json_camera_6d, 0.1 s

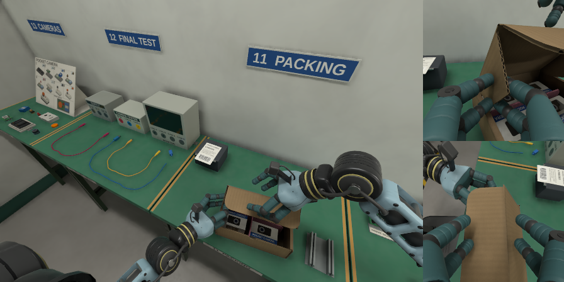R 125 146 464, -56 40 73, 32 -71 63, 56, tips 18 -37 131, 19 36 131, -19 37 131, -19 -36 131. L 38 194 561, 70 -37 61, 71 42 -56, 0, tips 19 7 132, 19 -6 130, -19 -7 131, -19 7 130. Base. Camera 635, 0 -74 -67
{"right": {"position": [0.125, 0.146, 0.464], "rotation": [-0.767, -0.582, -0.269, 0.318, -0.710, 0.629], "gripper": 0.056, "thumb": [0.018, -0.037, 0.131], "index": [0.019, 0.036, 0.131], "middle": [-0.019, 0.037, 0.131], "ring": [-0.019, -0.036, 0.131]}, "left": {"position": [0.038, 0.194, 0.561], "rotation": [0.054, -0.829, -0.557, 0.712, 0.423, -0.560], "gripper": 0.000, "thumb": [0.019, 0.007, 0.132], "index": [0.019, -0.006, 0.130], "middle": [-0.019, -0.007, 0.131], "ring": [-0.019, 0.007, 0.130]}, "base": [0.000, 0.000, 0.000]}

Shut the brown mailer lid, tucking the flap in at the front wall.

{"right": {"position": [0.125, 0.153, 0.469], "rotation": [-0.767, -0.580, -0.274, 0.317, -0.714, 0.624], "gripper": 0.058, "thumb": [0.018, -0.036, 0.131], "index": [0.019, 0.037, 0.131], "middle": [-0.019, 0.037, 0.131], "ring": [-0.019, -0.037, 0.131]}, "left": {"position": [0.038, 0.194, 0.561], "rotation": [0.048, -0.831, -0.554, 0.709, 0.419, -0.567], "gripper": 0.000, "thumb": [0.018, -0.013, 0.120], "index": [0.020, 0.012, 0.120], "middle": [-0.018, 0.013, 0.121], "ring": [-0.018, -0.020, 0.111]}, "base": [0.000, 0.000, 0.000]}
